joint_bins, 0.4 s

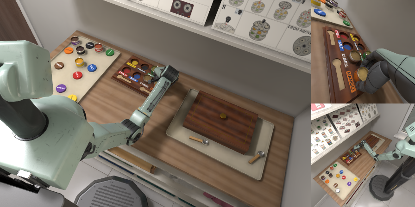R joints 21 30 87 26 -89 -40, 705 -131 49, 1 0 -100, 91 42 1, 45, tips 18 24 148, 31 87 150, 8 88 150, -13 51 68. Torso joints 645. Base. Camera -108 -279 1075, 54 10 -83, 26 -96 5

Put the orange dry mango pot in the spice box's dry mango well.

128 128 127 128 129 128 68 127 111 133 129 136 130 128 137 131 128 128 128 128 128 128 128
